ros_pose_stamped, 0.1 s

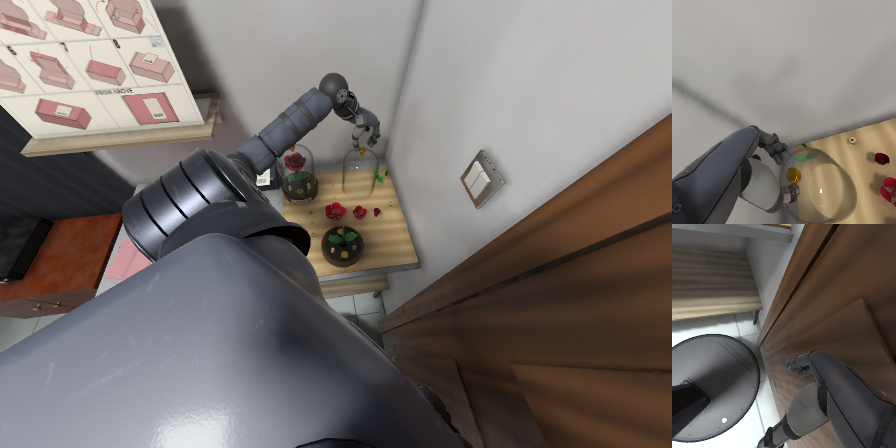R 153 -164 808, -43 0 -90, 89 15 -43, 96, tips 15 -12 123, 21 106 124, 4 106 125, -13 107 122, -28 104 102. L 536 449 1031, -1 1 -100, -98 19 1, 34, tips 15 -22 125, 23 -71 126, 6 -71 125, -10 -40 66, -21 -39 60. Base. Head 51 60. Camera 92 51 1538, 31 38 -87, 77 -63 0
right_pose: {position: {x: 0.1529, y: -0.1638, z: 0.8080}, orientation: {x: -0.637, y: -0.738, z: 0.143, w: 0.168}}
right_gripper: {position: 0.0960}
right_thumb: {thumb_x: 0.0149, thumb_y: -0.0120, thumb_z: 0.1231}
right_index: {index_x: 0.0211, index_y: 0.1057, index_z: 0.1242}
right_middle: {middle_x: 0.0039, middle_y: 0.1063, middle_z: 0.1253}
right_ring: {ring_x: -0.0126, ring_y: 0.1067, ring_z: 0.1216}
right_little: {little_x: -0.0282, little_y: 0.1044, little_z: 0.1022}
left_pose: {position: {x: 0.5358, y: 0.4488, z: 1.0310}, orientation: {x: -0.638, y: 0.770, z: 0.004, w: 0.000}}
left_gripper: {position: 0.0338}
left_thumb: {thumb_x: 0.0153, thumb_y: -0.0223, thumb_z: 0.1245}
left_index: {index_x: 0.0233, index_y: -0.0713, index_z: 0.1257}
left_middle: {middle_x: 0.0064, middle_y: -0.0711, middle_z: 0.1251}
left_ring: {ring_x: -0.0098, ring_y: -0.0404, ring_z: 0.0663}
left_little: {little_x: -0.0215, little_y: -0.0388, little_z: 0.0600}
base: {forward: 0.0000, left: 0.0000, turn_left: 0.000}
head: {pan: 0.885, tilt: 1.051}

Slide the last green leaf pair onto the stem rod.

right_pose: {position: {x: 0.1528, y: -0.1636, z: 0.8082}, orientation: {x: -0.637, y: -0.738, z: 0.143, w: 0.168}}
left_pose: {position: {x: 0.5344, y: 0.4504, z: 1.0151}, orientation: {x: -0.638, y: 0.770, z: 0.004, w: 0.000}}
left_gripper: {position: 0.0339}
left_thumb: {thumb_x: 0.0154, thumb_y: -0.0221, thumb_z: 0.1246}
left_middle: {middle_x: 0.0063, middle_y: -0.0710, middle_z: 0.1253}
left_ring: {ring_x: -0.0098, ring_y: -0.0404, ring_z: 0.0666}
left_little: {little_x: -0.0214, little_y: -0.0391, little_z: 0.0592}
head: {pan: 0.883, tilt: 1.050}
